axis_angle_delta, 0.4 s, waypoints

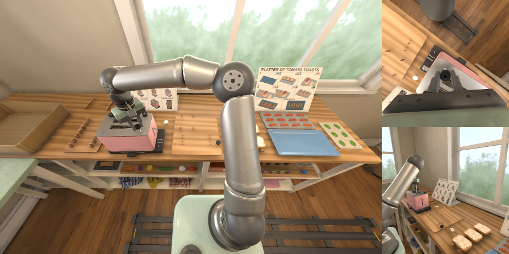R 383 392 1039, -1 -1 -100, -65 76 0, 25. Base. Camera 9 150 1481, 64 0 -77, 0 -100 0

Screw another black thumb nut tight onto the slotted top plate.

position: 0.0 -0.1 -0.7; rotation: 0.56 -0.34 -0.75 0.2; gripper: 1.5
base: 0.0 0.0 0.0
